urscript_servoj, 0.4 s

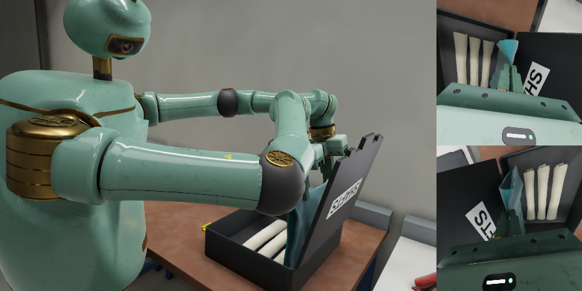R joints 91 8 -72 85 116 -132 73, 530 -9 232, 24 -5 -97, -70 69 -20, 5. L joints 104 16 -91 61 116 -98 121, 650 112 233, 24 -4 -97, 70 -69 20, 4. Torso joints 324. Base. Camera 262 -658 509, 9 97 -24, 100 -8 4
servoj([1.5883, 0.1449, -1.2561, 1.4888, 2.0209, -2.3094, 1.2781]) # right
rq_move(243) # right
servoj([1.8066, 0.2824, -1.5881, 1.0581, 2.0287, -1.7151, 2.1118]) # left
rq_move(246) # left
set_torso([0.324])
set_base([0.000, 0.000, 0.0000])

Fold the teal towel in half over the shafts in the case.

servoj([1.5898, 0.1468, -1.2571, 1.4919, 2.0229, -2.3100, 1.2803]) # right
rq_move(239) # right
servoj([1.8064, 0.2844, -1.5874, 1.0619, 2.0262, -1.7121, 2.1121]) # left
rq_move(250) # left
set_base([0.000, 0.000, -0.0006])
